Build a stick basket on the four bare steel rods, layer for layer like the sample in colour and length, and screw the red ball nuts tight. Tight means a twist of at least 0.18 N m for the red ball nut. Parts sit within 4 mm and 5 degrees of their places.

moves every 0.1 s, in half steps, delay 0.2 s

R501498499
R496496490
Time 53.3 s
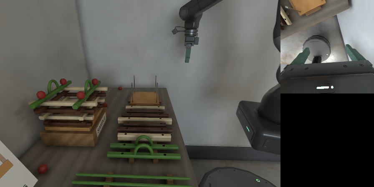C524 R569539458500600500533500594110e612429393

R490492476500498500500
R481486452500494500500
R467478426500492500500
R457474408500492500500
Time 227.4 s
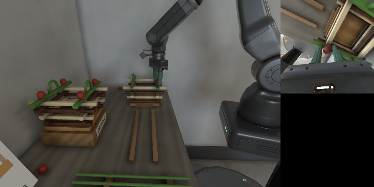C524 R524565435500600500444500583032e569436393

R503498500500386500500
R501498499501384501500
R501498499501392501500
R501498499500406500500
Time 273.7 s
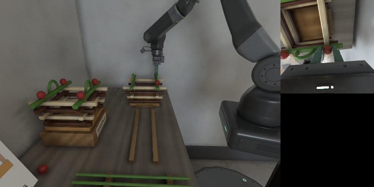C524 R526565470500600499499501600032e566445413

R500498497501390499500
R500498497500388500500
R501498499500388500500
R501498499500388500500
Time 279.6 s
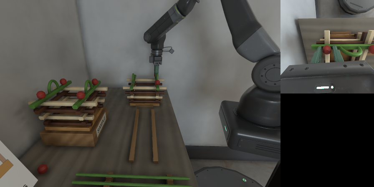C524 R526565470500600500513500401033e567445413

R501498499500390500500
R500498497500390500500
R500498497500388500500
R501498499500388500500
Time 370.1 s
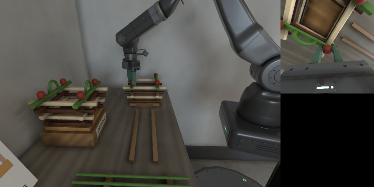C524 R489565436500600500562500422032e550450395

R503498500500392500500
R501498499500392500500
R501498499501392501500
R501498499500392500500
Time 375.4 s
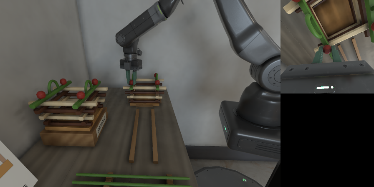C524 R489565436500600500587500450025e550450395

R504498499500558500500
R504498499500544500500
R503500497500526500500
hold
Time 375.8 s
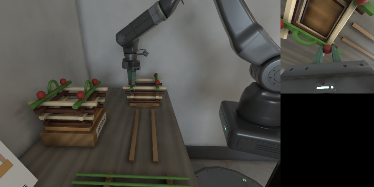C524 R489565437500600500550500414025e550449395

hold
R503500497499500499515
R503500497499500499508
hold
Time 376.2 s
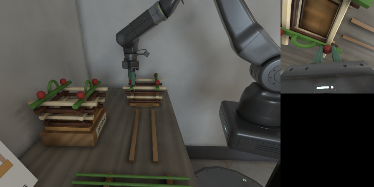C524 R489565437500600501540501409025e550449395

hold
R501496499
R501482499
R503464500
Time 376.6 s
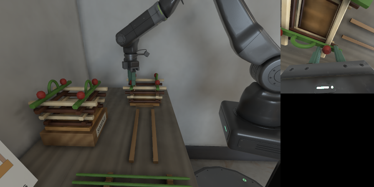C524 R489565436500600500540500408033e550450395

R503436500
R507412499
R523408497
R537416497
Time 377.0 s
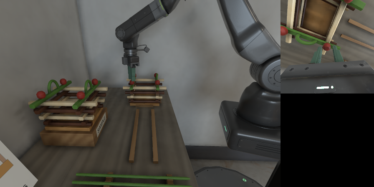C524 R489557436500600500540500409033e553447394

R535438499
R524462499
R513484499
hold
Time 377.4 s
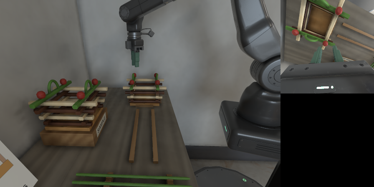C524 R495540436500600500540500409033e564439391

hold
hold
hold
hold
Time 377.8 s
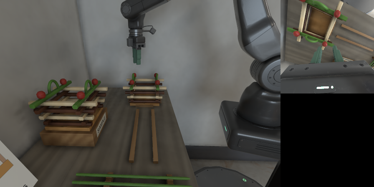C524 R497538436500600500540500409033e566438390

hold
hold
hold
hold
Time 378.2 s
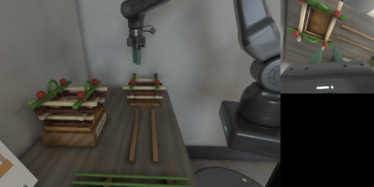C524 R497538436500600500540500409033e566438390

hold
hold
hold
hold
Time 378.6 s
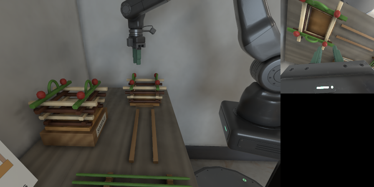C524 R497538436500600500540500409033e566438390

done
